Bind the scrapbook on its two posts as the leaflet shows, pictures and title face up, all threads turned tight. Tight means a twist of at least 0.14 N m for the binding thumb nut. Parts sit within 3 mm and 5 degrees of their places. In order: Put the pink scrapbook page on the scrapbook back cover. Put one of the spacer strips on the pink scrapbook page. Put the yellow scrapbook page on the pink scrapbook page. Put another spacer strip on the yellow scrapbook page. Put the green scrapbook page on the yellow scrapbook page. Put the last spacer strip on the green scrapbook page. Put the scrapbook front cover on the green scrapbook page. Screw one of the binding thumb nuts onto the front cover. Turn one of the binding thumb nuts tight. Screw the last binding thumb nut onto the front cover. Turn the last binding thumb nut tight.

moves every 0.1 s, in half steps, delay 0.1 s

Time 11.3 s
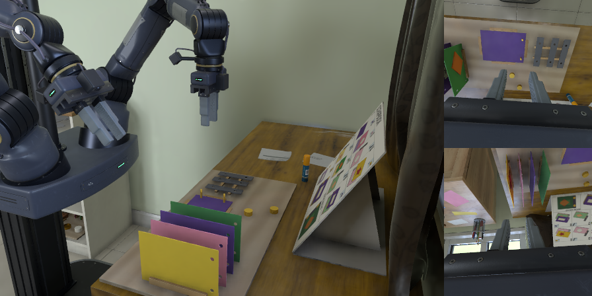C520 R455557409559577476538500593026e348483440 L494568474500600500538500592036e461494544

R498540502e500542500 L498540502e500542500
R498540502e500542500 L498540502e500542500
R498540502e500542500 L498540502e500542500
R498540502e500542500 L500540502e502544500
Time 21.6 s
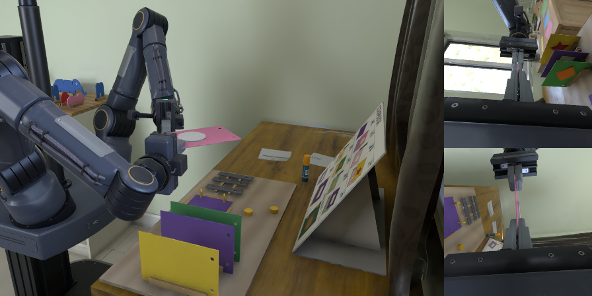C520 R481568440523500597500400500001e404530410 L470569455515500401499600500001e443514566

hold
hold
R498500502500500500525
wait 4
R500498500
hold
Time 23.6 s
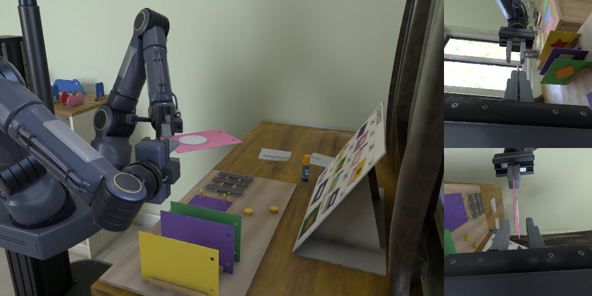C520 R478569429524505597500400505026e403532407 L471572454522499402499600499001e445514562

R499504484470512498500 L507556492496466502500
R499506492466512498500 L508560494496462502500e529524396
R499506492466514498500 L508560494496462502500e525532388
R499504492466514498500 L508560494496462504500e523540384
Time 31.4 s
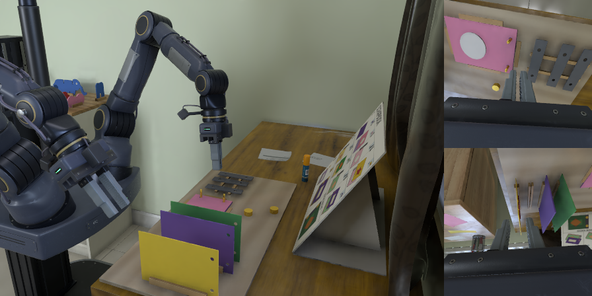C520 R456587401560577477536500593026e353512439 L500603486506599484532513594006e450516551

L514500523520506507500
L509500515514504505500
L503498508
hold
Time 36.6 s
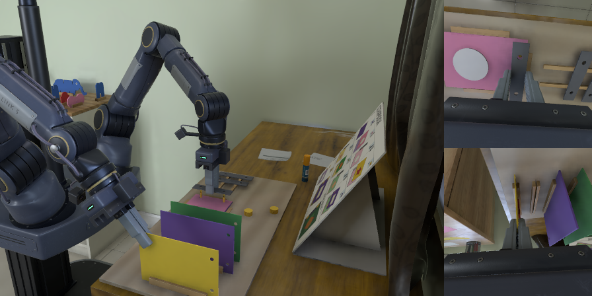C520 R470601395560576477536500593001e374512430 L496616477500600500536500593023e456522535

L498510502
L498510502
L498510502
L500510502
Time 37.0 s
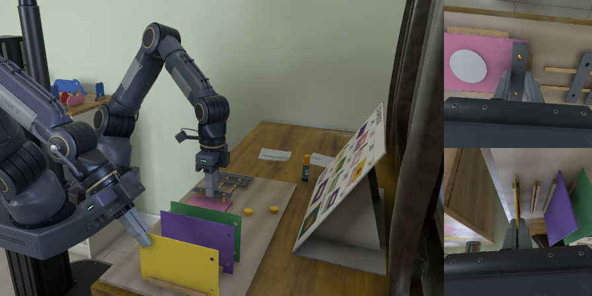C520 R470601395560576477536500593001e374512430 L496618477500600500536500593023e457523534

L500510502
L498512502
L498510502
L500508500
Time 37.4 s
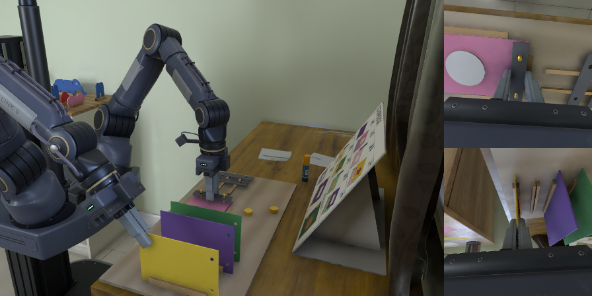C520 R470601395560576477536500593001e373512430 L496621477500600500536500593023e458524534

L500504500
hold
L498498502
hold
hold
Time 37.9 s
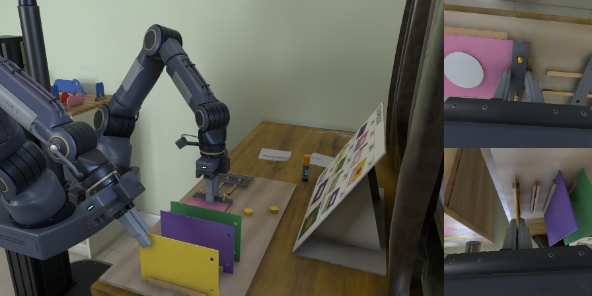C520 R470601395560576477536500593001e373512430 L496622477500600500536500593023e458524533

L498500502500500500510
L498500502500500500509
hold
hold
hold
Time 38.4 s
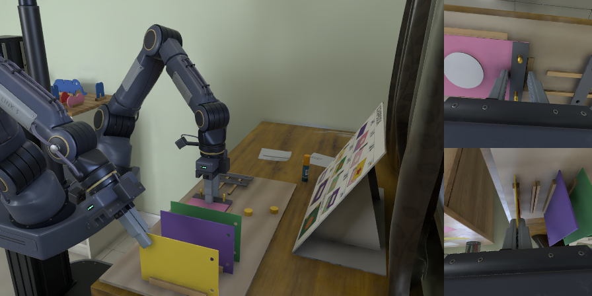C520 R470601395560576477536500593001e374512430 L496622477500600500536500593032e458524533

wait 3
R500492500 L500492500
R498484500 L500482500498500498500
R498468502 L500472500496498496500
R498450502 L500464500494498494500
R498430502 L502464500487496489500
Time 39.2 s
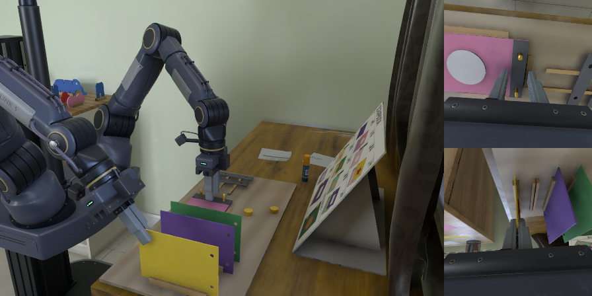C520 R470598395560576477536500593001e372512431 L497619477501600499535501593032e457523535

R500412502 L502464498481492483500
R500400502 L504464496477490481500
R500402502502500500500 L504464496475490480500
R503412508506498500500 L506464496473488480500
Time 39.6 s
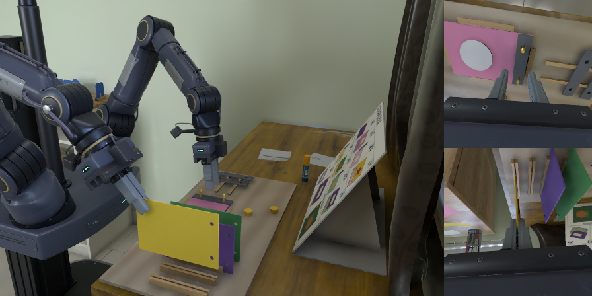C520 R470581395560576477536500593001e365511434 L497611476512598487531509595032e451518542

R503436516512496501500 L504464496471488482500
R505462522520492501500 L504462494471488482500
R508482530528488500500 L504460496469488484500
R508498534532488500500 L502460496469490486500
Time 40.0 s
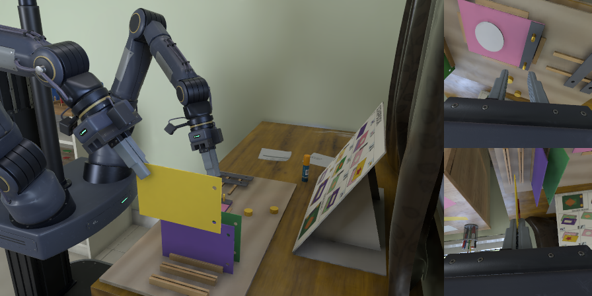C520 R471567398560579486533492594001e363512435 L498604475528591468525525594032e444513550

R508504536534486502500 L500460496467490486500
R508504538534486502500 L494460494465492488500
R508504538534486502500 L490462493465494492500
R508504538536486502500 L482464493466494494500
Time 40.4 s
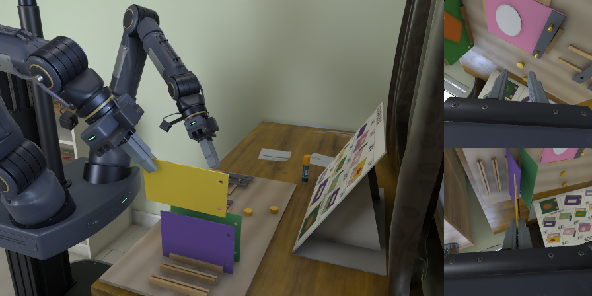C520 R473567405559580511524469592001e368512433 L498596473539578450522544587032e437511559

R508504538536486502500 L475466492464496496500
R506502538534486502500 L469468490464498498500
R506502536534486500500 L467470490464500500500
R506502536534486500500 L465470490464502502500
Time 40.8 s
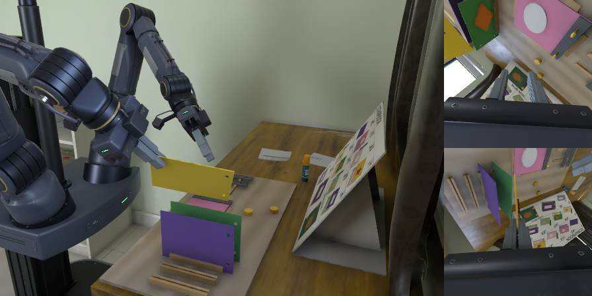C520 R475568413556574537515446583001e375513429 L494589471542561433521565573032e433510566

R506502536536486502500 L465470492464504504500
R506500538536486502500 L463470490464504506500
R506500536534486502500 L461470490464506506500
R506498534534484502500 L461470490464508508500
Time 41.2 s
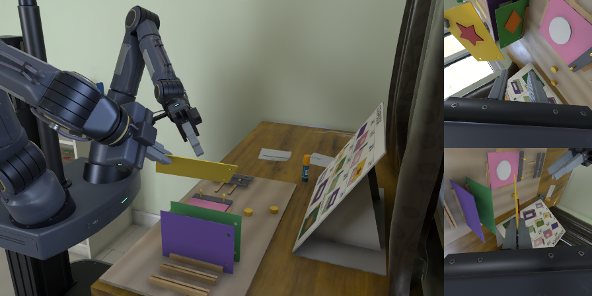C520 R477569420550562561508427568001e382515425 L487582469540543419520582554032e436513575

R506500534534486502500 L463470490467510512500
R506500534536486502500 L463472490467510514500e506506508
R504498534536486502500 L463472492469512514500e508504503
R504498532534486502500 L464472494469514514500
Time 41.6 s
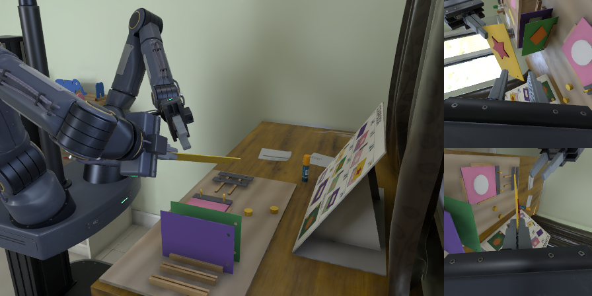C520 R478569428542544580503412547001e390519419 L479576467532524408515594530032e437514579

R504496532534486502500 L466472496471514516500
R506498532534486502500 L468476496475512516500
R506498532536486502500e541528481 L472478496477512514500
R504496528532488500500 L480484497483510511500
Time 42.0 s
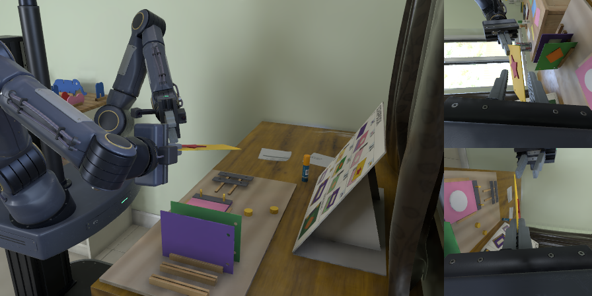C520 R480569434532522592501403523001e398524414 L472571466521508403505599509032e440515580

R504496524528488500500 L488490499488506507500
R501498518520492501500 L492494501
R501498512514494501500
hold
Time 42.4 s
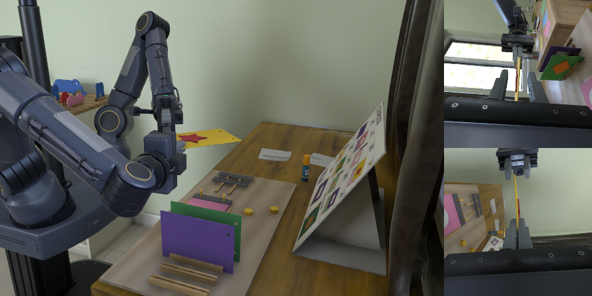C520 R481569439524503597500400503001e404529411 L469569465516500401500600500032e443517580

hold
R500498502
hold
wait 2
L500498496
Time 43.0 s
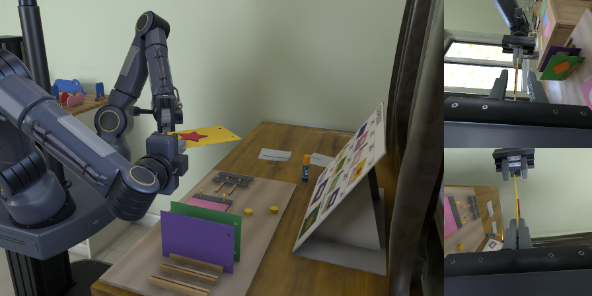C520 R481568440523500597501400500001e405530410 L469568465516500401500600500032e443517580

L501498488
L502498476
L504498468500500502500
L504498464
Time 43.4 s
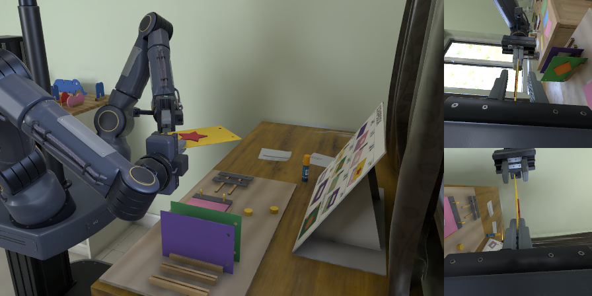C520 R481568440523500597501400500001e405530410 L470568462516500401500600500032e446518578

L504498466
L502498476
L501498484
hold
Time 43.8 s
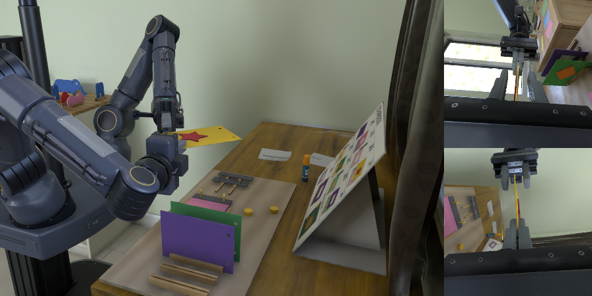C520 R481568440523500597501400500001e405530410 L471568455516500401499600500032e452519574

hold
hold
L498498500500500500468
hold
hold
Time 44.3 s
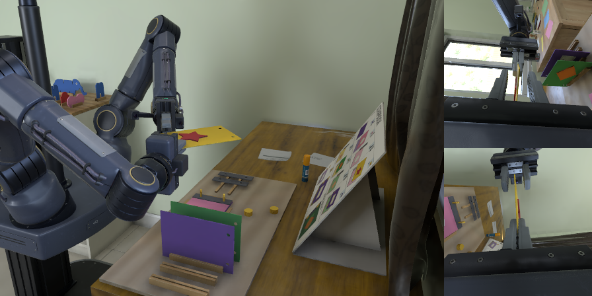C520 R481568440523500597501400500001e405530410 L471568454516500401499600500031e452520573

hold
hold
hold
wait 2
R498500502500500500525
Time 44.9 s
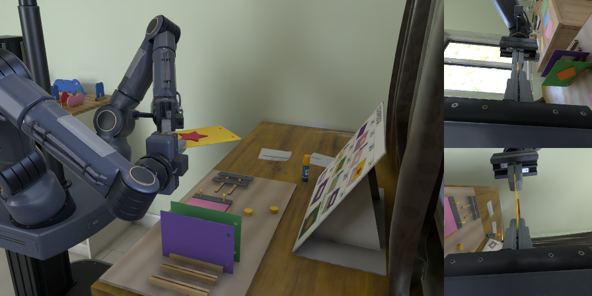C520 R481568440523500597501400500001e405530410 L471568454516501401499600500001e452520573

hold
L500498502
hold
hold
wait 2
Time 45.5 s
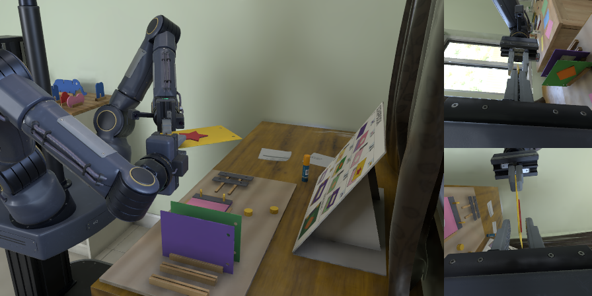C520 R481568440523500597501400500026e405530410 L471568454516500401499600500001e452520573

hold
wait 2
R495498490
R492498476 L498500502
R489500459498502500500 L498504500498496500500
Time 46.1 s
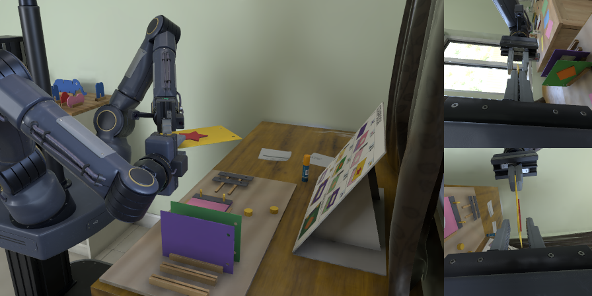C520 R481568438523500597501400500026e405530410 L471568454516500401499600500001e453520573

R487500449494502498500 L500512498498492500500
R487502449488504499500 L502526496498484500500
R489502459482508499500 L504538494498478500500
R494504472474510498500 L505552492498470502500
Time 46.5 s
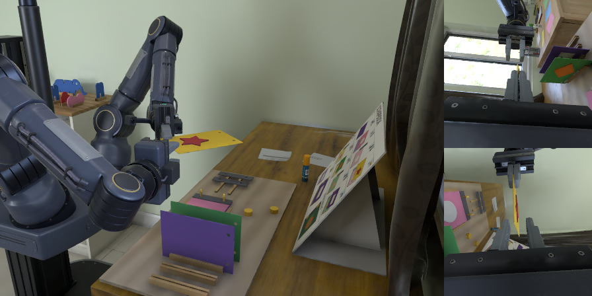C520 R478569428525506597501400506026e404531408 L471572453524499403499600499001e455520570

R497504484470512498500 L507558492498466502500
R499506490468512498500 L510562493498464502500
R499504492466514498500 L508562494498462502500
R499504492466514498500 L508562494498462502500
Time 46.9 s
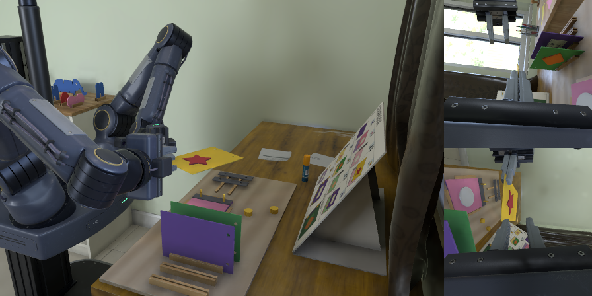C520 R478570424534526590500404528026e399526412 L473585451547498412498600497001e464525553

R497504492466514498500 L506562494498464502500
R499506490466514498500 L506562494496466502500
R499504490468514498500 L506558496496468500500
R499504490468512498500 L504556498498472500500
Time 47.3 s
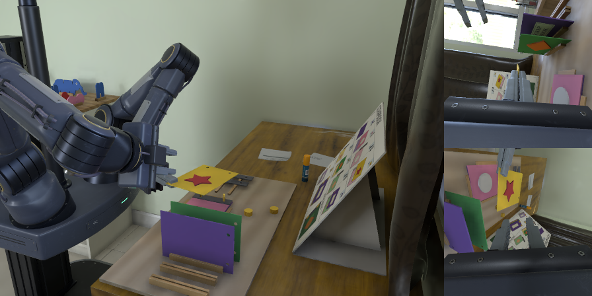C520 R478572421543547577503414551026e392520418 L475599450568498427497600495001e471537529

R499502490466512498500 L502552500498480500500
R499502490466514498500 L500542500498488500500
R497502488466514498500 L500534502
R497500488470512500500 L498524502
